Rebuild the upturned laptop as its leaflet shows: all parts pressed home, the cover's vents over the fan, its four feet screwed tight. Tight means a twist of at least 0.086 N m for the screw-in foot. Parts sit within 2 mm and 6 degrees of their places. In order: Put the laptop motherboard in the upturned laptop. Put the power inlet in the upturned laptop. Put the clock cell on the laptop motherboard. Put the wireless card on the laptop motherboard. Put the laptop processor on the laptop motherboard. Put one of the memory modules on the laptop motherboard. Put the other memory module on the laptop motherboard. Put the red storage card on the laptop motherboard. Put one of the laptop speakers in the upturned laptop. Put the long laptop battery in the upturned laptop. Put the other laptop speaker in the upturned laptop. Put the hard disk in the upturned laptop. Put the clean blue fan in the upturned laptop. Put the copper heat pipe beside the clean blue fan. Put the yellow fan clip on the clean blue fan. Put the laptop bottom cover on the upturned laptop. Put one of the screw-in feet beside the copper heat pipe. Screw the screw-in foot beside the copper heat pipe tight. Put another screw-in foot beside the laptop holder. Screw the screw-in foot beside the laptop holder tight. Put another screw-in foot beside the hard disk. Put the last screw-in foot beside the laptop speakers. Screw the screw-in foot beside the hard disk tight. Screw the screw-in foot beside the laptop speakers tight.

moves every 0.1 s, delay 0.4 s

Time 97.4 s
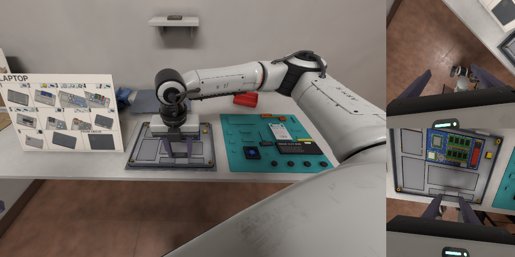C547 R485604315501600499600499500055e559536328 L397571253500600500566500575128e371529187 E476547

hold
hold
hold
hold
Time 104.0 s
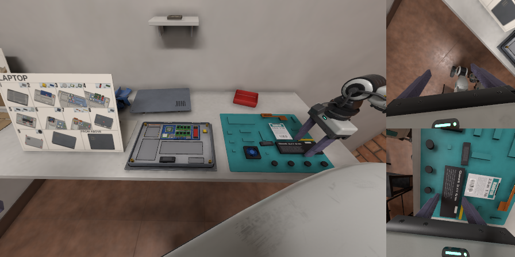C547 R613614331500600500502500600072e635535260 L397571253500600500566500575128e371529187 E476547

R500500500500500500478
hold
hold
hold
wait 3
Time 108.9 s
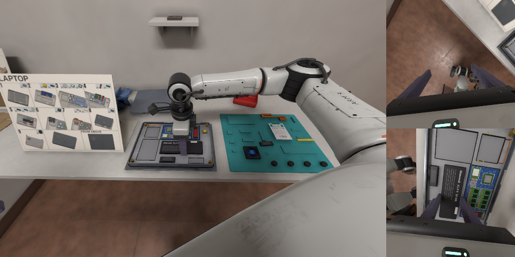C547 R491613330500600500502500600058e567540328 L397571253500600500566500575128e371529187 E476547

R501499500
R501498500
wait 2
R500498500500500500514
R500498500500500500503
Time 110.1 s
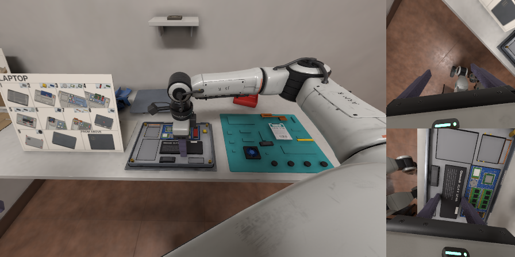C547 R491611330499600500502500600061e567539328 L397571253500600500566500575128e371529187 E476547

hold
hold
R517492502500505500509
R537486503500512500500
R552489504500522500500
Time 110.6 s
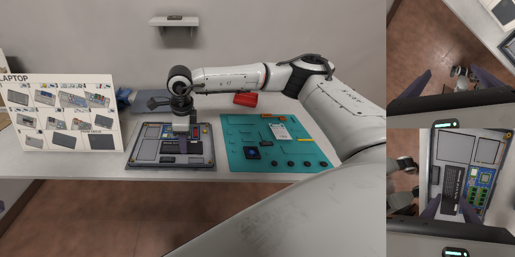C547 R492608330499600500502500600061e567538328 L397571253500600500566500575128e371529187 E476547

R561496505500530500500
R565500506499533499500
R566501505499533499500
R566500505500533499500
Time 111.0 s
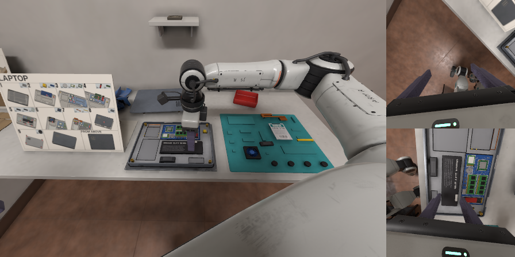C547 R502604331499600500515500599061e575536326 L397571253500600500566500575128e371529187 E476547

R566500505500533499500
R566500505499533499500
R566500505499532499500
R565501505500532499500
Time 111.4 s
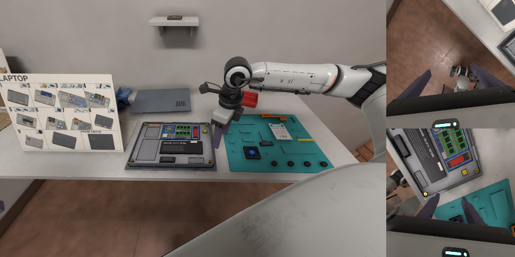C547 R531604333499600500560500580070e601536315 L397571253500600500566500575128e371529187 E476547

R563504505500532499500
R551514504500526499500
R535521503500519499500
R518516502500510499500
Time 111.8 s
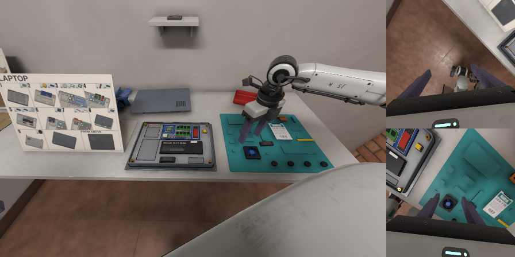C547 R560604335499600500591501541070e621536296 L397571253500600500566500575128e371529187 E476547

hold
hold
hold
hold
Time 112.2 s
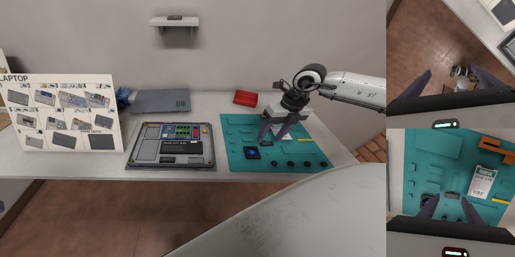C547 R579610337500600500600500506070e629535281 L397571253500600500566500575128e371529187 E476547

R500500500
hold
hold
R500507500
R500514500500499500500
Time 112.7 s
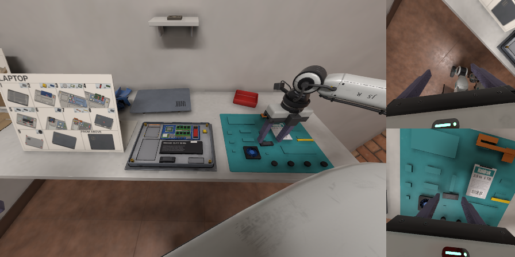C547 R580610337500600500600500506070e629535281 L397571253500600500566500575128e371529187 E476547

R500514500
R500509500
hold
hold
hold
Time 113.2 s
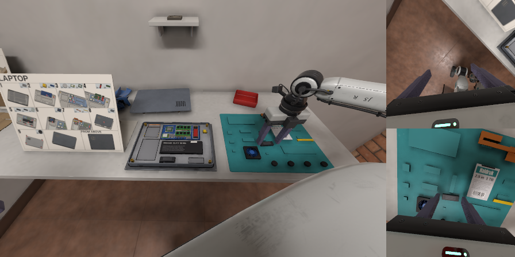C547 R580614337500600500600500506070e629535281 L397571253500600500566500575128e371529187 E476547

R500500500500500500482
hold
hold
hold
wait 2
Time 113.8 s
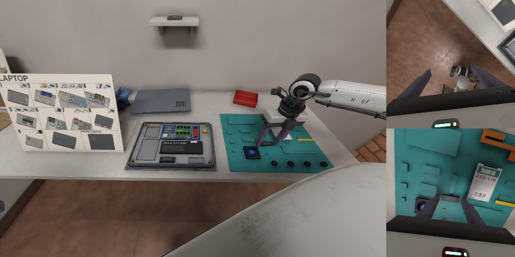C547 R580616337500600500600500506070e629536281 L397571253500600500566500575128e371529187 E476547

hold
R500500500500500500495
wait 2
R500490500
R498480500
R488475497
R475475493
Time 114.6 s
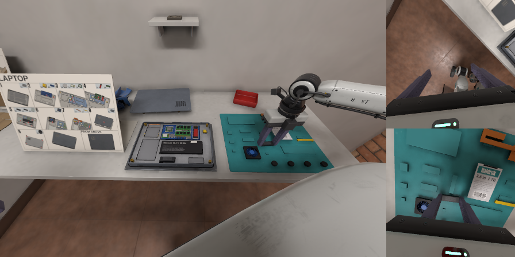C547 R580616337500600500600500507055e629536282 L397571253500600500566500575128e371529187 E476547

R459482488500501500500
R447491485500502500500
R442497484e478500537 Le501500500
R442500483499502501500e473499540
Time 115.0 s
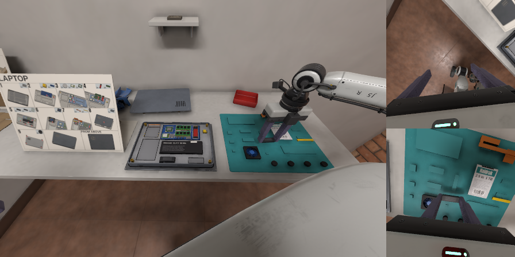C547 R576607336500600500600500506055e629535282 L397571253500600500566500575128e371529187 E476547

R442500484e467499542
R442501483500502501500e461500541
R441500483500502501500e456499540
R442500483500502501500e451500537
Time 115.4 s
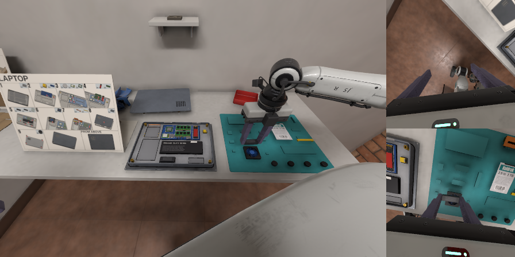C547 R553604329501600501600499504055e622536294 L397571253500600500566500575128e371529187 E476547

R442501483500502501500e447500533
R445503484500502501500
R455508487
R468513491500501501500
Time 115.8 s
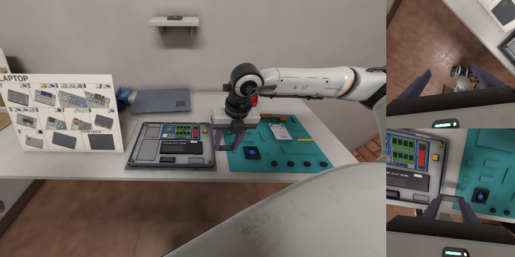C547 R527604322501600500600499501055e605536312 L397571253500600500566500575128e371529187 E476547

R483515496
R495513499
R500508500
hold
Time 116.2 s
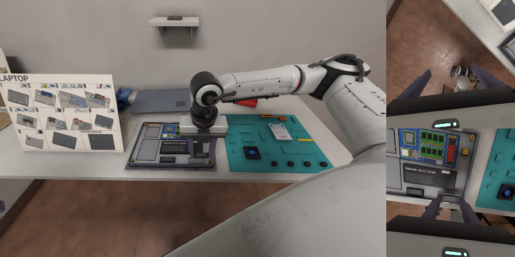C547 R506606315501600500600499499055e582537324 L397572253500600500566500575128e372529187 E476547

hold
hold
hold
hold
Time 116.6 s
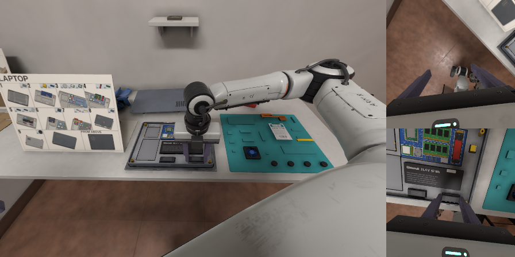C547 R503611315500600500600500498055e577539326 L397572253500600500566500575128e371529187 E476547

hold
hold
R500501501
R500503501
R501504500
R500503500
R500503500
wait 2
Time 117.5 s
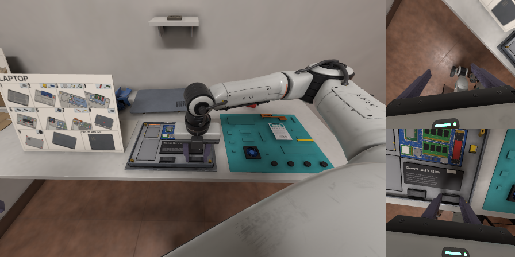C547 R503612315500600500600500498055e578540326 L397572253500600500566500575128e371529187 E476547

R500501500500500500514
R500501500500500500504
hold
hold
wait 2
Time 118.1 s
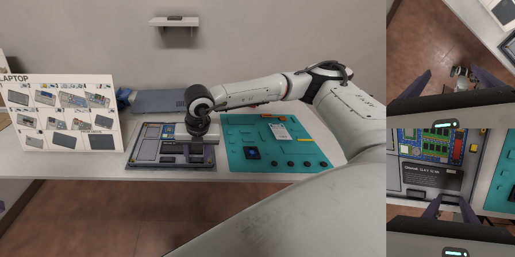C547 R503613315500600500600500498055e578540326 L397572253500600500566500575128e371529187 E476547

hold
hold
hold
R500490500
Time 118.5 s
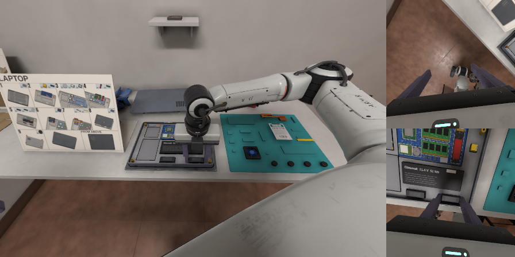C547 R503613315500600500600500498059e578540326 L397572253500600500566500575128e371529187 E476547

R500483500
R500487500
hold
hold
hold
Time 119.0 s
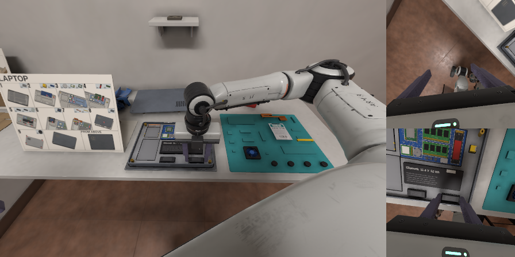C547 R503610315500600500600500498059e578540325 L397572253500600500566500575128e371529187 E476547

R517492506500500500525
R535486514
R549490520
R558497522e556496472
R561500524e555497466
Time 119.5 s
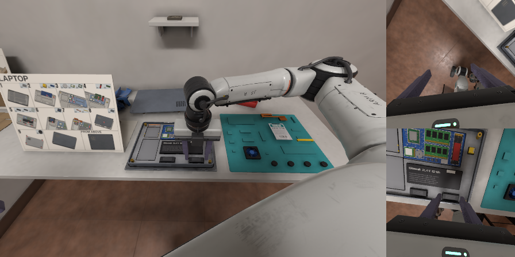C547 R503608315500600500600500498059e578538326 L397572253500600500566500575128e371529187 E476547

R562500524e548499463
R562500524e541500462
R561500524e535500463
R561500524
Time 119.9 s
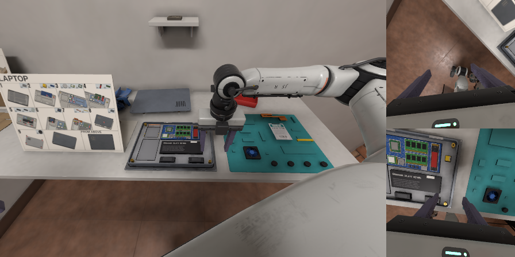C547 R523604323500600500600500498084e599536316 L397572253500600500566500575128e371529187 E476547

R562500524
R562500524
R561500525
R561501525
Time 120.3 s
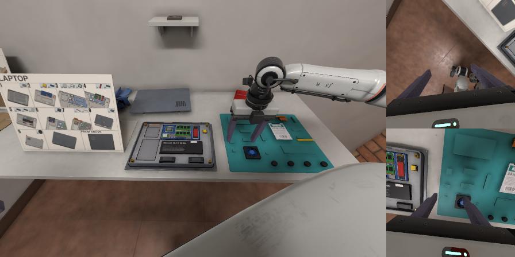C547 R550604334499600500600501498084e618536299 L397571253500600500566500575128e371529187 E476547

R559503523
R549510519
R536517515
R519513509
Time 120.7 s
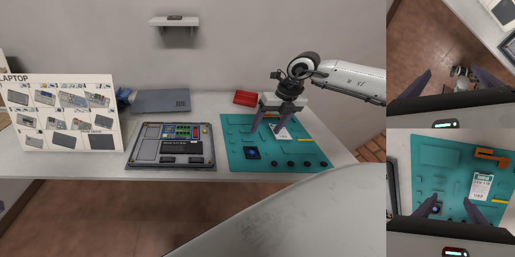C547 R578604344499600500600501498084e626536287 L397571253500600500566500575128e371529187 E476547

hold
hold
hold
R500500500
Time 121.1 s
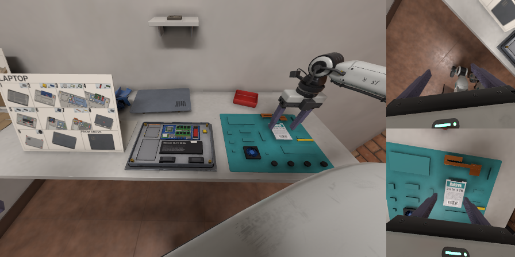C547 R599608353499600500600501498084e628536283 L397571253500600500566500575128e371529187 E476547

hold
hold
hold
hold
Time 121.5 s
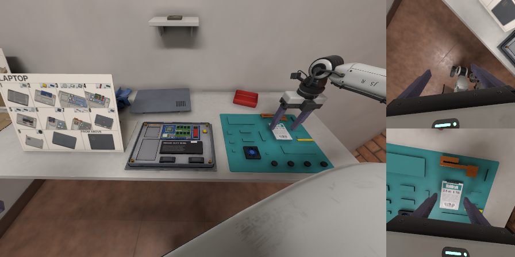C547 R601609353500600500600500498084e628536283 L397571253500600500566500575128e371529187 E476547

hold
R499508500
R499515501
R500514501
R500508500
hold
R500501500
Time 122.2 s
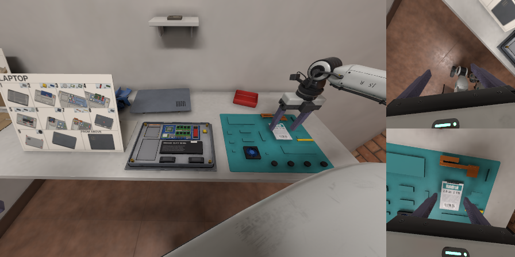C547 R600611353500600500600500498084e628536284 L397571253500600500566500575128e371529187 E476547

hold
hold
R500500500500500500478
hold
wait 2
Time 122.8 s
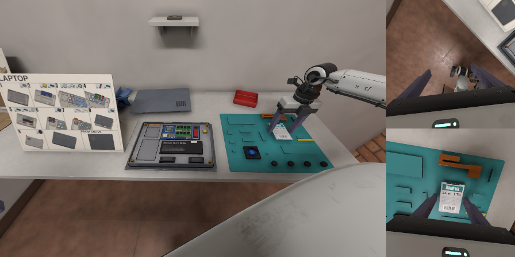C547 R600614354500600500600500498084e628536284 L397571253500600500566500575128e371529187 E476547

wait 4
R500494500500500500490
R498486500
R485478497
R469474495
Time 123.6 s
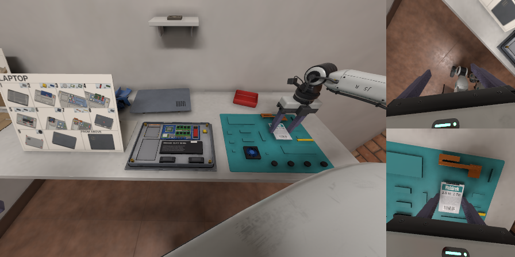C547 R600615354500600500600500498069e628536284 L397571253500600500566500575128e371529187 E476547

R453481492
R440492490
R435498489
R434500489e480499531 Le501500500
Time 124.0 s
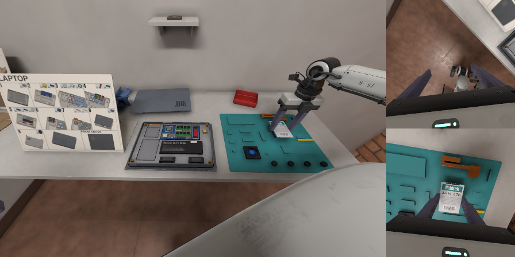C547 R598609353500600501600500498069e628536284 L397571253500600500566500575128e371529187 E476547

R434500488e475497534
R434499489e471498535
R434500488e466500536
R434500489e461500535
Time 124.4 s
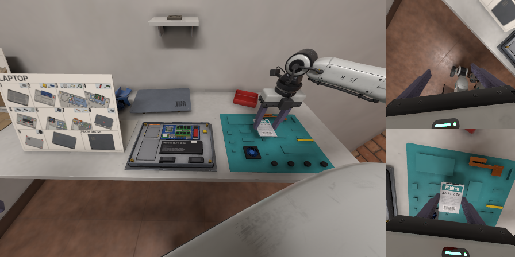C547 R574604349501600501600499498069e623536292 L397571253500600500566500575128e371529187 E476547

R434500488e456500534
R435500488e451500531
R435500489e448500528
R434500489e444500523
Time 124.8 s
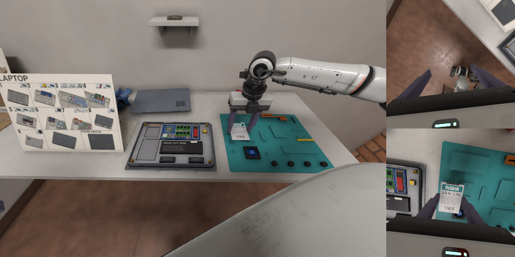C547 R544604344501600500600499498069e610536308 L397571253500600500566500575128e371529187 E476547

R434499489e441500519
R434499489e440500513
R434500489e439500508
R435500489
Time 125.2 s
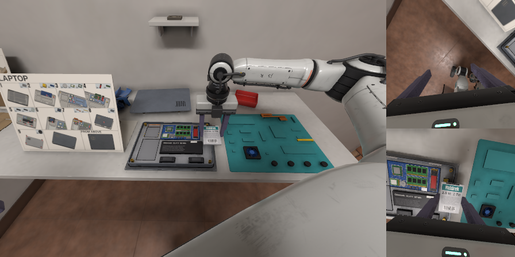C547 R516604339501600500600499498069e588536322 L397571253500600500566500575128e371529187 E476547

R435500489
R436502490
R447508492
R462513494
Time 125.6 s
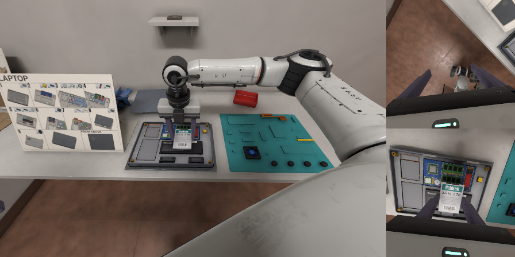C547 R487604334501600500600499498069e561535328 L397571253500600500566500575128e371529187 E476547

R480515498
R494513501
R501508501
hold
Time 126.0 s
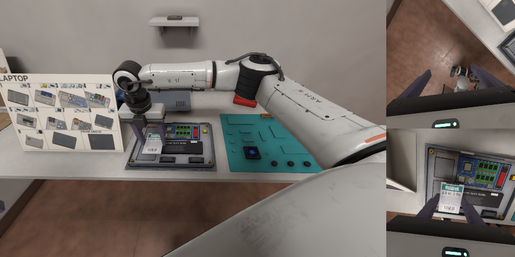C547 R460606329501600500600499498069e534537325 L397572253500600500566500575128e372529187 E476547

hold
hold
hold
hold
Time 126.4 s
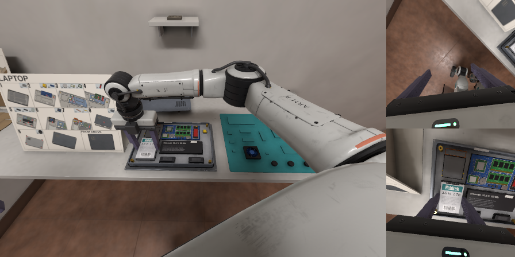C547 R455611328500600500600500498069e530540323 L397571253500600500566500575128e371529187 E476547

hold
R500500501
R499501501
R499502500
R500503500
R500504500
R500503500
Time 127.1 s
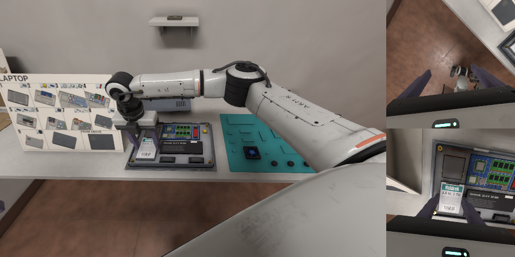C547 R455611329500600500600500498069e530540323 L397571253500600500566500575128e371529187 E476547

R500502500
hold
hold
R501501500500500500514
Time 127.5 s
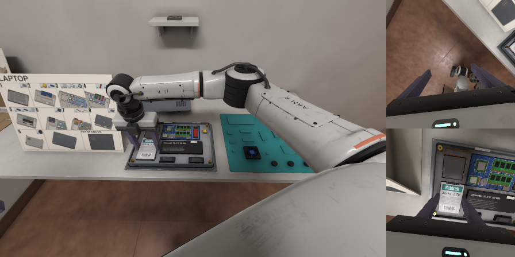C547 R455613329500600500600500498069e529540323 L397571253500600500566500575128e371529187 E476547

R501501500500500500504
hold
R500501500
hold
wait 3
